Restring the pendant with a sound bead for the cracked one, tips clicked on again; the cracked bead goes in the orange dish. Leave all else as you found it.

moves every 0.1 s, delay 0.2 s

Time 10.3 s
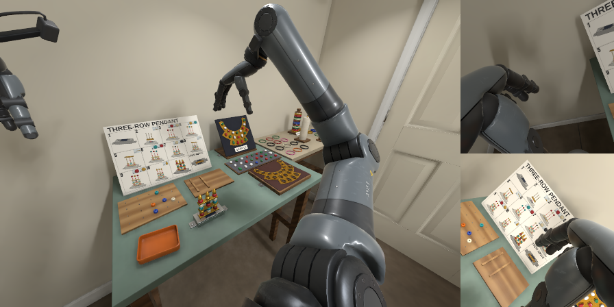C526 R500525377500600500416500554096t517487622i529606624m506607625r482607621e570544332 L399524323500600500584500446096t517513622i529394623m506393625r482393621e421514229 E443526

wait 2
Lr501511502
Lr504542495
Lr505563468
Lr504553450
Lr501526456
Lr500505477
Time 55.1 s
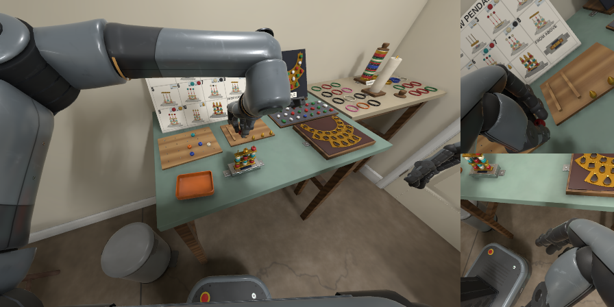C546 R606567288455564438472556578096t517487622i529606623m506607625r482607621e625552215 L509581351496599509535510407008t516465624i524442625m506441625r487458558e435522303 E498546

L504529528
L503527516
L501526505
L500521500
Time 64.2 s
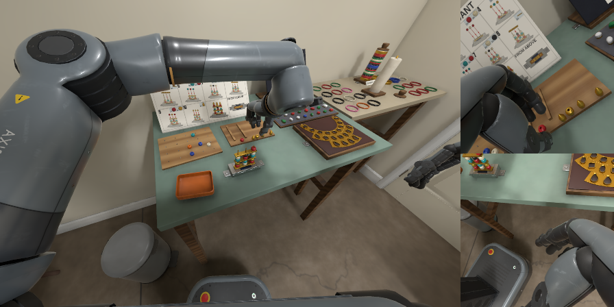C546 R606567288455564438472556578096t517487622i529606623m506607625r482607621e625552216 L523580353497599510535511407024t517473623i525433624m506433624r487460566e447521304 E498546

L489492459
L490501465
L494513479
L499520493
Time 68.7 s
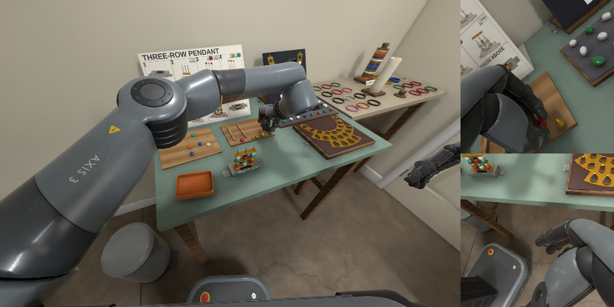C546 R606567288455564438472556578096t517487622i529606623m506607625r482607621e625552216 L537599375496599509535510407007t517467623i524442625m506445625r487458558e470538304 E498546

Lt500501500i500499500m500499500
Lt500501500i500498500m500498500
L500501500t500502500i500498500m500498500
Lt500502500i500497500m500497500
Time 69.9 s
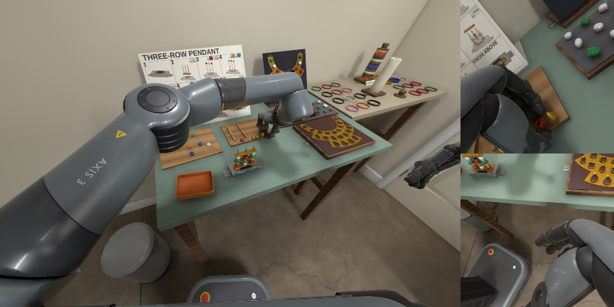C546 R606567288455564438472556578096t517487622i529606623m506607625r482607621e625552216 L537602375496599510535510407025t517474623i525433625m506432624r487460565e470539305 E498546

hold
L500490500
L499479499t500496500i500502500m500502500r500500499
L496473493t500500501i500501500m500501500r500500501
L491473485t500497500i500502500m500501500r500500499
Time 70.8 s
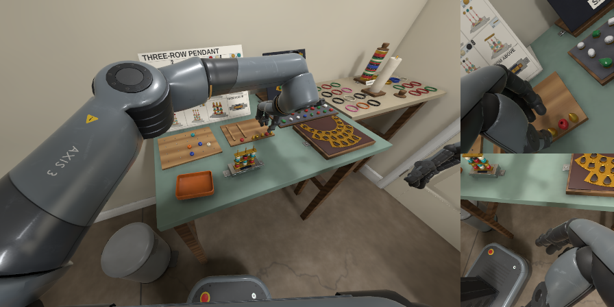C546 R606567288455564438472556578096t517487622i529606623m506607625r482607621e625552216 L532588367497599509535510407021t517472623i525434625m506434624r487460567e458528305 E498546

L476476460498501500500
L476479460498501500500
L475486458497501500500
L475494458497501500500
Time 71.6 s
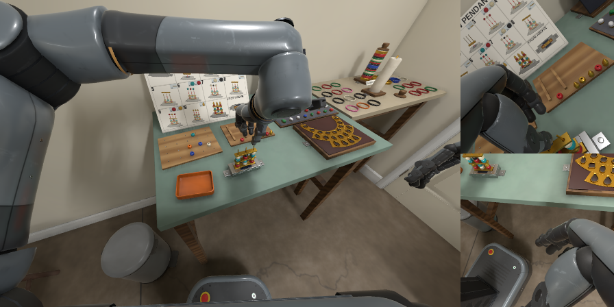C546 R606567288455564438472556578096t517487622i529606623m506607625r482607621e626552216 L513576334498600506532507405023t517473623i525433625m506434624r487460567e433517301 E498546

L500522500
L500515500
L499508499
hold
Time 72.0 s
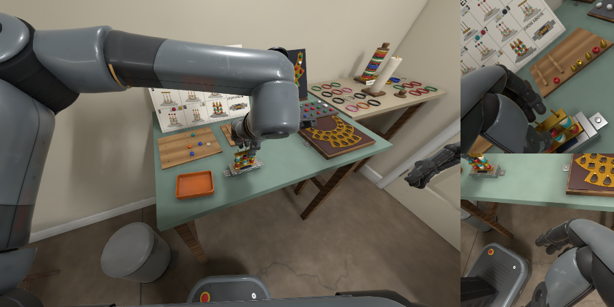C546 R606567288455564438472556578096t517487622i529606623m506607625r482607621e625552215 L512585331498600505532505405023t517473623i525433625m506434624r487460567e433520302 E498546

L500500500
Lt500497500i500503500m500502500
Lt500495500i500505500m500504500
Lm500504500
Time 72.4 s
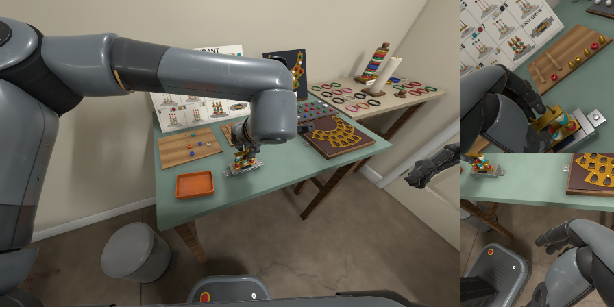C546 R606567288455564438472556578096t517487622i529606623m506607625r482607621e625552216 L512586331498600505532505405022t517473623i525434625m506434624r487460567e433520302 E498546

Lt500496500i500505500m500504500
Lt500496500i500505500m500505500
Lt500496500i500501500
Lt500498500m500499500
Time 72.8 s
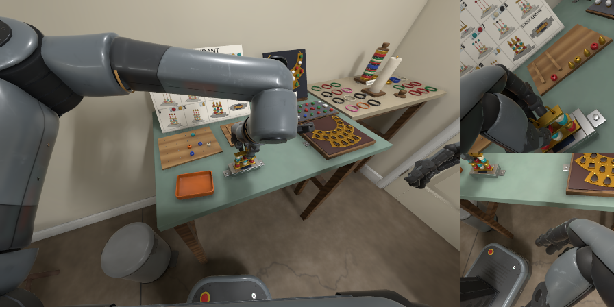C546 R606567288455564438472556578096t517487622i529606623m506607625r482607621e625552216 L512586331498600505532505405012t517468624i525439625m506439625r487460567e433520302 E498546

Lt500497499i500503499m500501499r500500499
Lt501493498i499506498m500504498r500500497
Lt501491497i499508498m500506498
Lr500500497
Lt501491497r500500497
Lm500505498r500500497
Lr500500497
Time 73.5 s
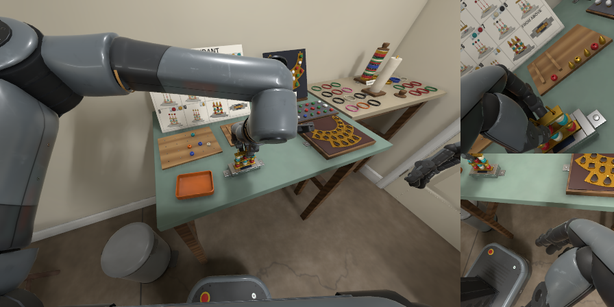C546 R606567288455564438472556578096t517487622i529606623m506607625r482607621e625552216 L512586331498600505532505405010t517466623i525440625m506440625r487460564e433520302 E498546

Lr500500497
L500499499
L500494499r500499497
L500488500
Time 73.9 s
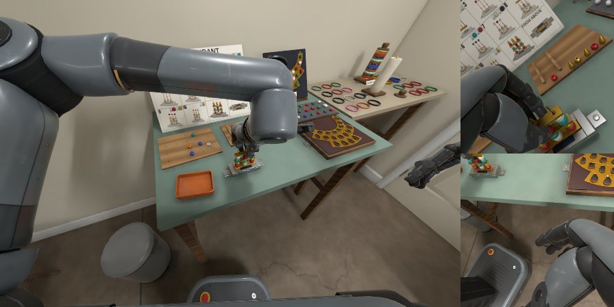C546 R606567288455564438472556578096t517487622i529606623m506607625r482607621e625552216 L512586331498600505532505405010t517466623i525440625m506440625r487460560e433520302 E498546

L500485500
L500484499r500499499
L500483500
L500482504
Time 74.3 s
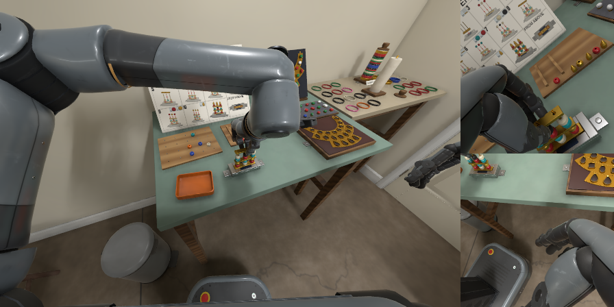C546 R606567288455564438472556578096t517487622i529606623m506607625r482607621e625552216 L512580332498600505532505405010t517466623i525440625m506440625r487459557e432518301 E498546

L498487519
L496495534
L495505544
L494514548
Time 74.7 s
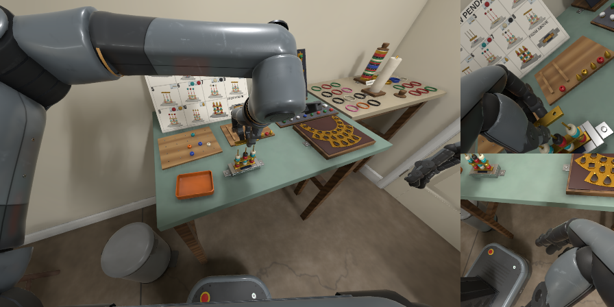C546 R606567288455564438472556578096t517487622i529606623m506607625r482607621e625552216 L511575337498600505532505405010t517466623i525440625m506440624r487458557e432517301 E498546

L494519548
L495522546
L495523546
L495524545
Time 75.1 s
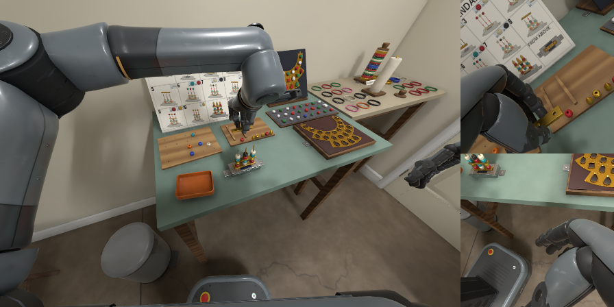C546 R606567288455564438472556578096t517487622i529606623m506607625r482607621e625552216 L509581357498600504532505405010t517466623i525440625m506440624r487458557e433524304 E498546

L495523541
L496521534
L498522521
L499524507
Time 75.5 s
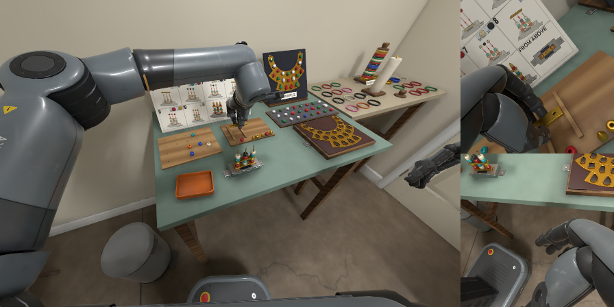C546 R606567288455564438472556578096t517487622i529606623m506607625r482607621e625552215 L507591375498600504532505405010t517466623i525440625m506440624r487458557e438531307 E498546

L500521500
L500516499t500493498i500505498m500503498r500499499
L500508500t500498500i500502500m500501500r500499500
Lt500501500i500499500m500499500r500501500
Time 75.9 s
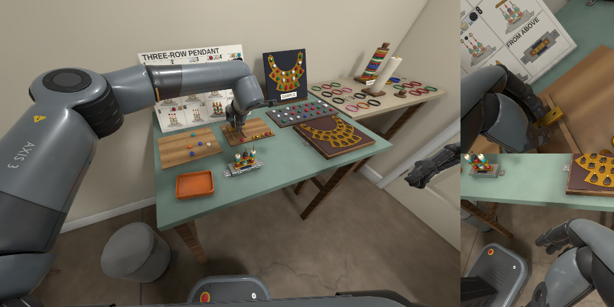C546 R606567288455564438472556578096t517487622i529606623m506607625r482607621e625552216 L506600379498600505532505405010t517466623i525440625m506440624r487458557e439536308 E498546

Li500498500m500498500r500501501
Lt500501500i500498500m500498500
Lt500502500i500497500m500497500
Lt500505500i501494500m500495500r500500501
Lt500506500i500495500r500501505
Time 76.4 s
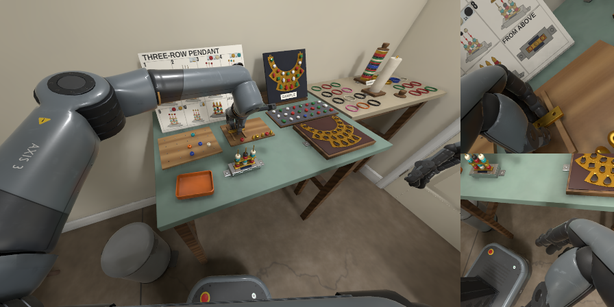C546 R606567288455564438472556578096t517487622i529606623m506607625r482607621e625552216 L506601379498600505532505405014t517468623i525438625m506438624r487458557e439536308 E498546

Lt500506500r500501505
Lt500505500r500501506
Lr500501505
hold
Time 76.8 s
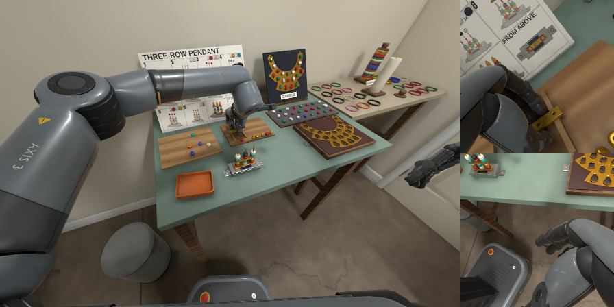C546 R606567288455564438472556578096t517487622i529606623m506607625r482607621e625552216 L506601379498600505532505405024t517474623i525433625m506434624r487459562e439536308 E498546

Lr500500502
hold
Li500501499
L500499500t500499500
L500490499t500497500i500502500m500501500
L500480498t501493499i500503500m500503499r500500497
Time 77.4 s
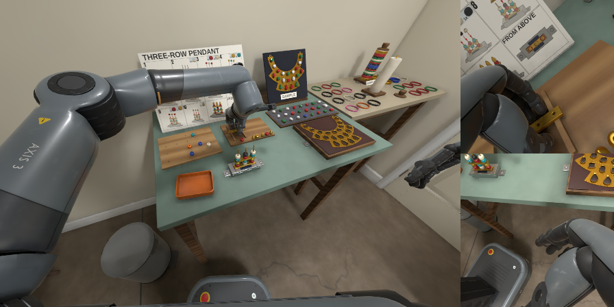C546 R606567288455564438472556578096t517487622i529606623m506607625r482607621e625552216 L506601379498600505532505405026t517476623i525434625m506433624r487460566e439536308 E498546

L500474491
L500473481t500500501i500498500m500499500r500500501
L499474468501499501500
L499476458501499501500t499503501
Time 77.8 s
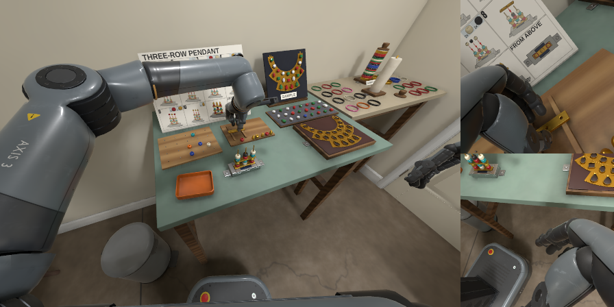C546 R606567288455564438472556578096t517487622i529606623m506607625r482607621e625552216 L506593376498600505532505405017t517470623i525436624m506436624r487460564e437530306 E498546

L499477452501499501500
L499477451501499501500
L499478452501499501500
L499480451
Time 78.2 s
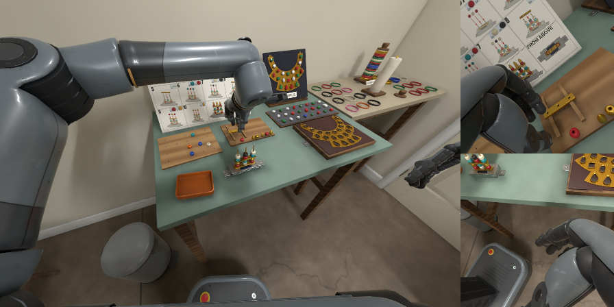C546 R606567288455564438472556578096t517487622i529606623m506607625r482607621e625552216 L506582358497600508533508406023t517473624i525433625m506434624r487460567e431522302 E498546

L499487450500499501500
L499494452501499501500
L499505464
L500515479500499500500
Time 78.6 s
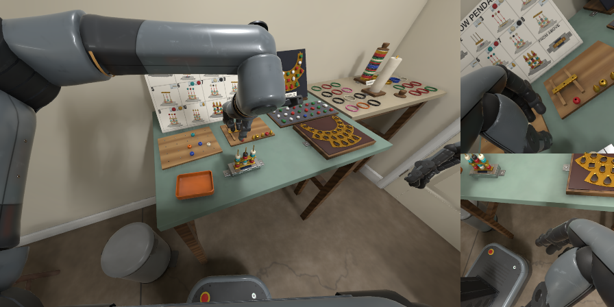C546 R606567288455564438472556578096t517487622i529606623m506607625r482607621e625552216 L506575337497599510534510407023t517473624i525433625m506434624r487460567e428515299 E498546

L500523491499499500500
L500526497
L500522499
L500516500
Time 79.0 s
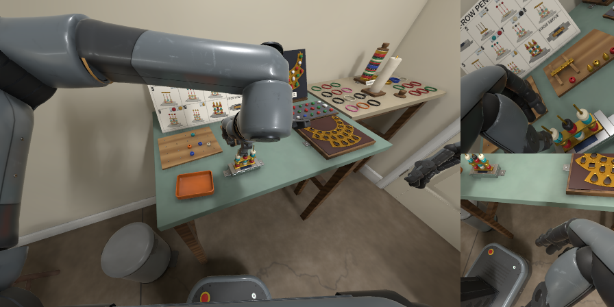C546 R606567288455564438472556578096t517487622i529606623m506607625r482607621e625552216 L505582329496599510535511407023t517473624i525433625m506434624r487460567e429518300 E498546

L500508500
hold
hold
Lt500496500i500503500m500502501
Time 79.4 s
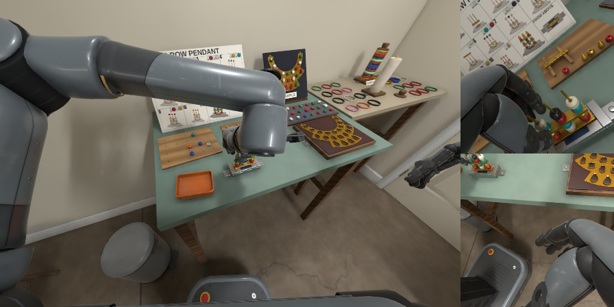C546 R606567288455564438472556578096t517487622i529606623m506607625r482607621e625552216 L505588329496599510535511407023t517473624i525433625m506434624r487460567e430519301 E498546

Lt500494500i500505500m500504501
Lt500494500m500505500
Lt500495500i500505500m500506500
Lt500495500i500505500m500506500
Lt500495500i500505500m500505500
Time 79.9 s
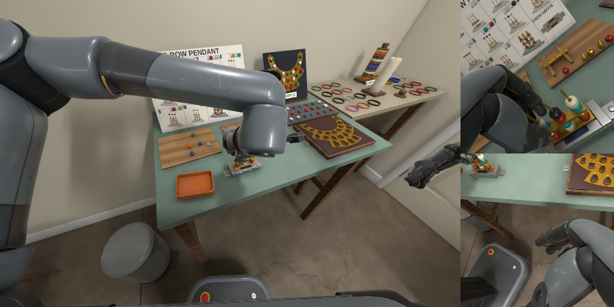C546 R606567288455564438472556578096t517487622i529606623m506607625r482607621e625552216 L505588329496599510535510407014t517467624i525437625m506438625r487460567e430519301 E498546

Lt500499499i500502499m500502499
Lt501494498i500502499m500503498r500500499
Lt501491497i500503499m500504498r500500497
hold
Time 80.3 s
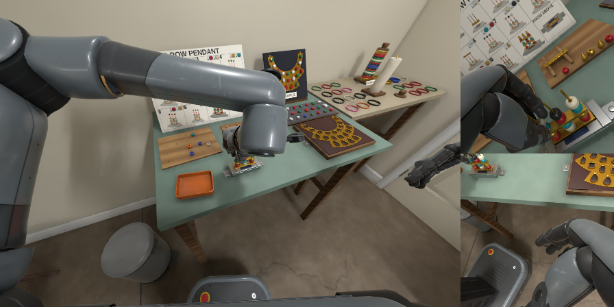C546 R606567288455564438472556578096t517487622i529606623m506607625r482607621e625552216 L505588329496599510535511407010t516467624i525441625m506441625r487460567e430519301 E498546

Lr500500497
Lr500500497
Lr500500497
hold
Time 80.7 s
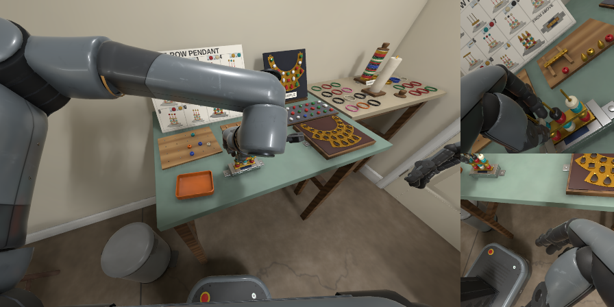C546 R606567288455564438472556578096t517487622i529606623m506607625r482607621e625552216 L505588329496599510535510407008t517465624i525440625m506441625r487460563e430519301 E498546

Lr500500497
L500499500
L500493500
L500487500r500499498
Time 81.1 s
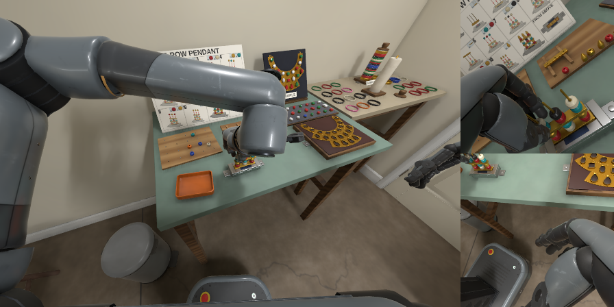C546 R606567288455564438472556578096t517487622i529606623m506607625r482607621e625552216 L506588329496599510535510407008t517465624i525440625m506441625r487460559e430519301 E498546

L499480500
L500476500
L506476502i500504498m500504498r500498499
L511481504
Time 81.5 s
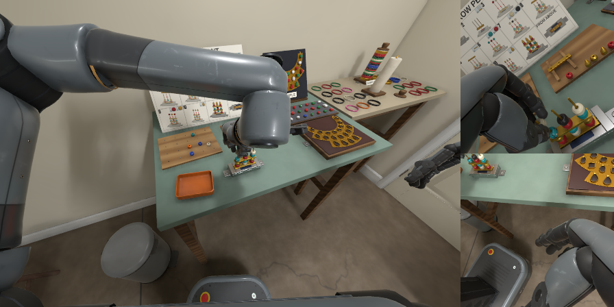C546 R606567288455564438472556578096t517487622i529606623m506607625r482607621e625552216 L506580329496599510535511407007t517465623i525441625m506441625r487459557e429516299 E498546

L514493505
L514504506
L509506504
hold
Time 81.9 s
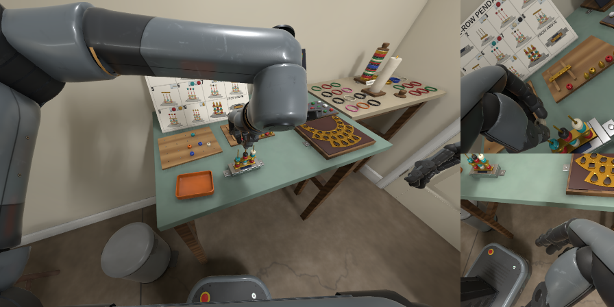C546 R606567288455564438472556578096t517487622i529606623m506607625r482607621e625552216 L511576331496599510535510407007t517465623i525441624m506442624r486457557e434515300 E498546

hold
hold
hold
hold
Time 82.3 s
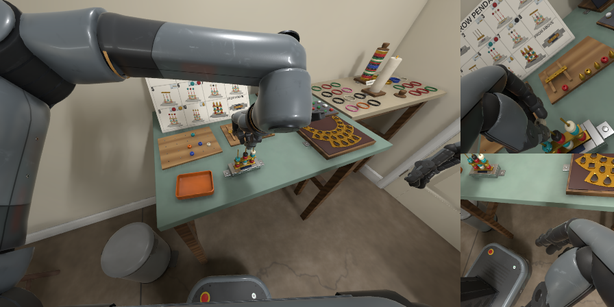C546 R606567288455564438472556578096t517487622i529606623m506607625r482607621e625552216 L512577331496599510535511407007t517465623i525441624m506442624r486457557e434516300 E498546

L500502499
L500504499
L500506499
L500507500
L499510500
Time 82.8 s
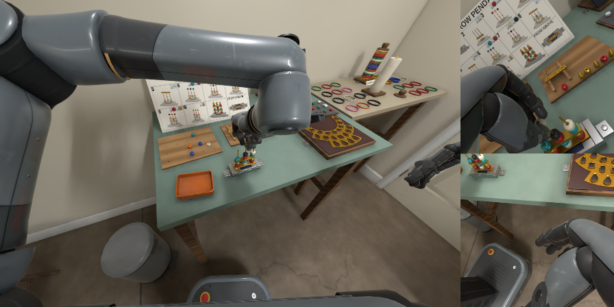C546 R606567288455564438472556578096t517487622i529606623m506607625r482607621e625552216 L512578331496599510535510407007t517465623i525441624m506442624r486457557e435516301 E498546

L499512500
L500512500
L500511500t500494498i500502499m500502499
L500507500t500498500i500501500m500501500
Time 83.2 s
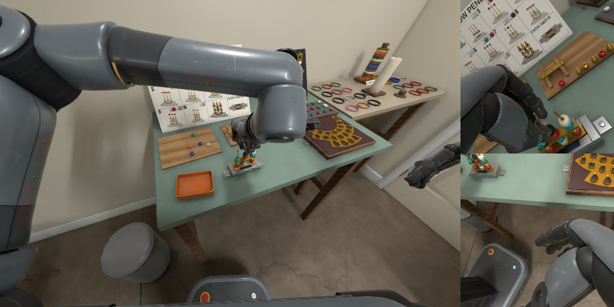C546 R606567288455564438472556578096t517487622i529606623m506607625r482607621e625552216 L512583331496599510535511407007t517465623i525441624m506442624r486457557e435518302 E498546

Lt500501500i500499500m500499500
Lt500502500i500499500m500499500
Lt500502500i500498500m500498500
Lt500503500i500497500m500498500
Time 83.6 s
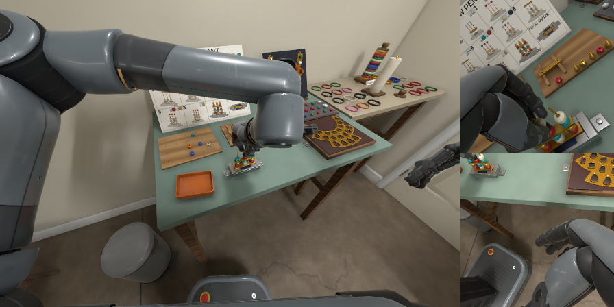C546 R606567288455564438472556578096t517487622i529606623m506607625r482607621e625552216 L512585331496599510535510407010t517466624i525440624m506440625r486457557e435519302 E498546

Lt500506500i501494500m500493500r500501501
Lt500506500r500501505
Lr500503507
Lr500502507
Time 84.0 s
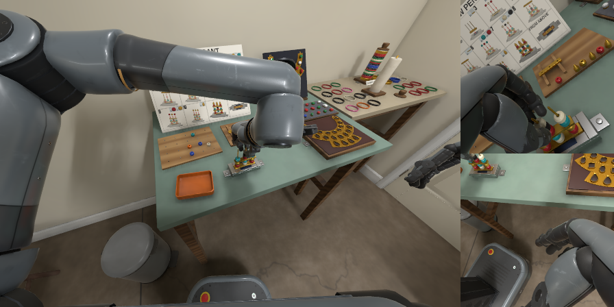C546 R606567288455564438472556578096t517487622i529606623m506607625r482607621e625552216 L512585331496599510535510407020t516471624i525435624m506435625r487458558e435519302 E498546

Lr500501505
Lr500500503
hold
Lr500500501
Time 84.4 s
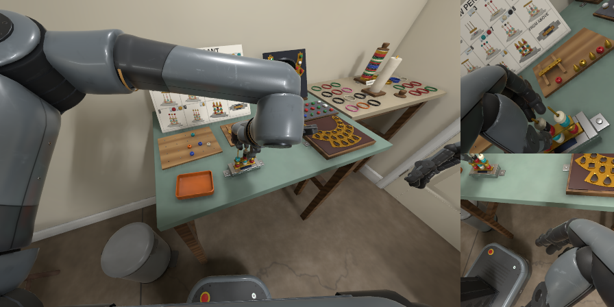C546 R606567288455564438472556578096t517487622i529606623m506607625r482607621e625552216 L512585331496599510535510407023t516473624i525433624m506433625r487460566e435519302 E498546

hold
L500498500
L500491500
L499482499
L496477498498500499500
L492478498496500499500
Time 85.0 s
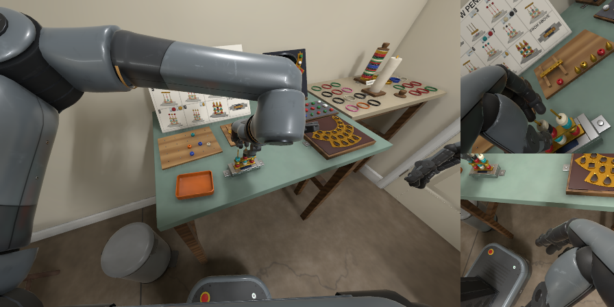C546 R606567288455564438472556578096t517487622i529606623m506607625r482607621e625552216 L511581331496599510535511407023t516473624i525433624m506433625r487460566e435517301 E498546

L486490497494500498500
L483504496493500497500
L489517498495500498500
L496524500
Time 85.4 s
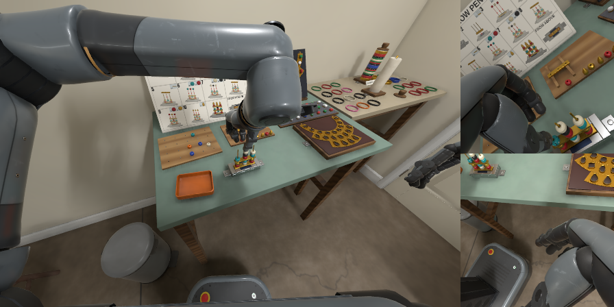C546 R606567288455564438472556578096t517487622i529606623m506607625r482607621e625552216 L506577330499600502535502406024t516473624i525433624m506433625r487460566e427517299 E498546

L500526500
L501525500
L500519499
L499514499
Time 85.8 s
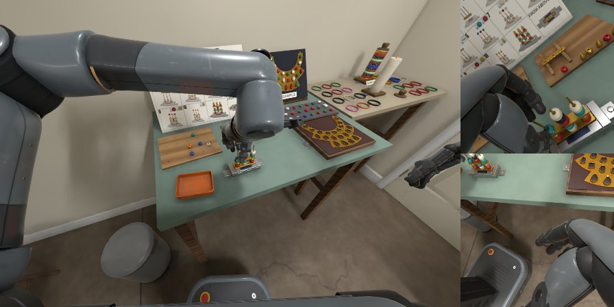C546 R606567288455564438472556578096t517487622i529606623m506607625r482607621e625552216 L506587329500600500535500406024t516473624i525433624m506433625r487460566e427521301 E498546

L499507500
L500502500
hold
Lt500497500i500501501m500503500
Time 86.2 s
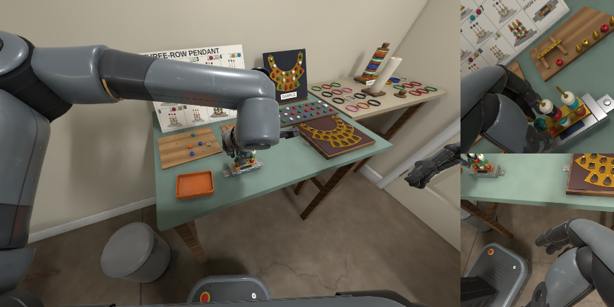C546 R606567288455564438472556578096t517487622i529606623m506607625r482607621e625552216 L505591329500600500535500406024t516473624i525433624m506433625r487460566e427523302 E498546

Lt500495500i500503501m500505500
Li500504500m500505500
Lt500495500i499506500m500506500
Lt500496500i499506500m500506500
Lt500496500i499506500m500506500
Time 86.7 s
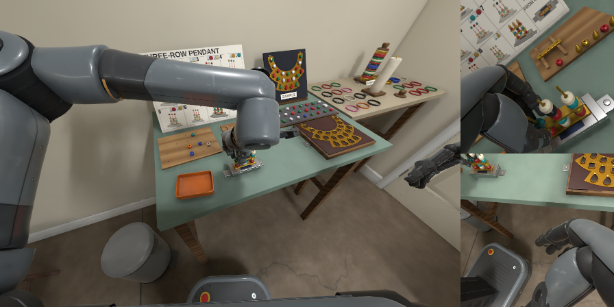C546 R606567288455564438472556578096t517487622i529606623m506607625r482607621e625552216 L506591329500600500535500406014t516468624i525437625m506438625r487460566e427523302 E498546

Lt500501500i499507500m500501500
Lt500497499i500502499m500502499
Lt501493498i500503499m500504498r500500499
Lt501491498i500502498r500500497
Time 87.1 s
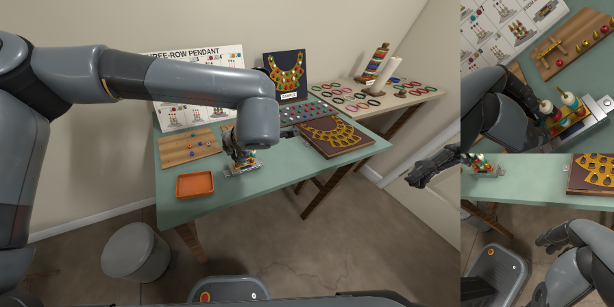C546 R606567288455564438472556578096t517487622i529606623m506607625r482607621e625552216 L506591329500600500535500406010t516468624i524442626m506441625r487460566e427523302 E498546

Lt501493498
Lr500500497
Lr500500497
hold
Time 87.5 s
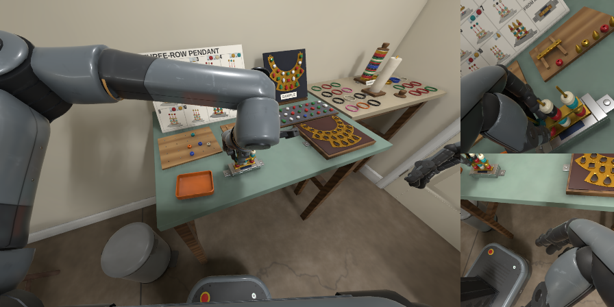C546 R606567288455564438472556578096t517487622i529606623m506607625r482607621e625552216 L506591329500600500535500406009t517466624i525441625m506442625r487460563e427523302 E498546

hold
L500492500r500499498
L500483500
L500475500i500503499
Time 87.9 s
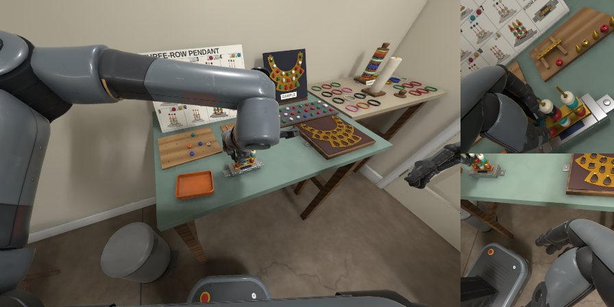C546 R606567288455564438472556578096t517487622i529606623m506607625r482607621e625552216 L506590329500600500535500406009t517466623i525441625m506442625r487460561e427522302 E498546

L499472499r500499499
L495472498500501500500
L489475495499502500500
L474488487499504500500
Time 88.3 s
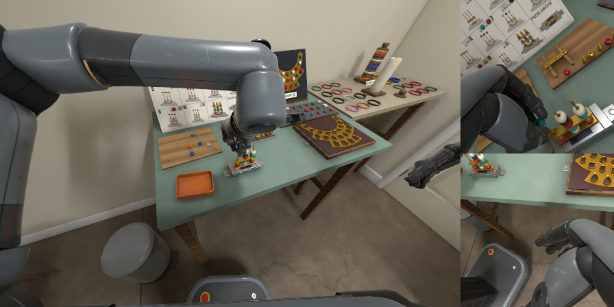C546 R606567288455564438472556578096t517487622i529606623m506607625r482607621e625552216 L505578329500600500535500406008t517466623i525441625m506442625r487458559e425518299 E498546

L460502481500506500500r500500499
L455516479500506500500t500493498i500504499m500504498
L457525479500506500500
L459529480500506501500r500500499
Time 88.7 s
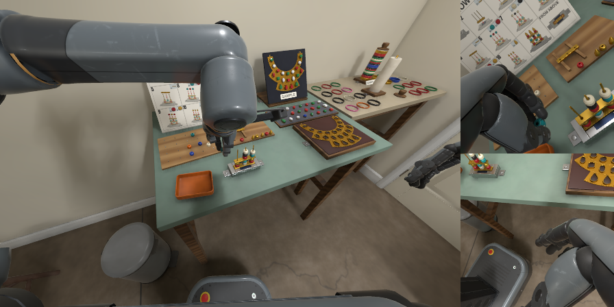C546 R606567288455564438472556578096t517487622i529606623m506607625r482607621e625552216 L490578322500600500528500404006t517465623i524442624m506443625r487458558e409518291 E498546

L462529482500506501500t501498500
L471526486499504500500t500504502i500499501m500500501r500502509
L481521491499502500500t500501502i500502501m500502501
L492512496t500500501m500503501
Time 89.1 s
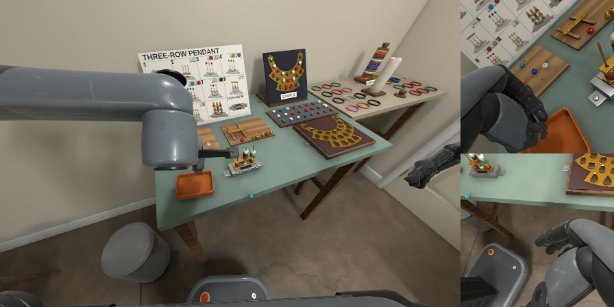C546 R606567288455564438472556578096t517487622i529606623m506607625r482607621e626552216 L475590314500600500520500402000t517460622i524445624m506445623r487459559e392524279 E498546

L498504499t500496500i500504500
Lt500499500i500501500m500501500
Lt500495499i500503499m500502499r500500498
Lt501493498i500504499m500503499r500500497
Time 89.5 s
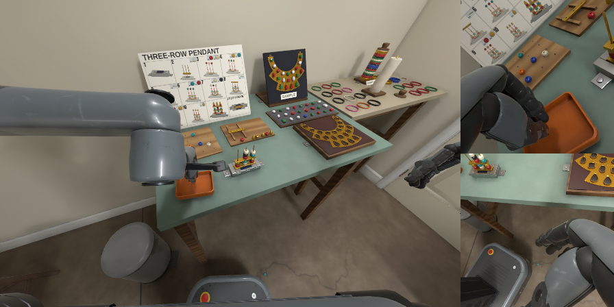C546 R606567288455564438472556578096t517487622i529606623m506607625r482607621e625552216 L472593313500600500519500402000t517460623i524447625m506448624r487460567e390525277 E498546

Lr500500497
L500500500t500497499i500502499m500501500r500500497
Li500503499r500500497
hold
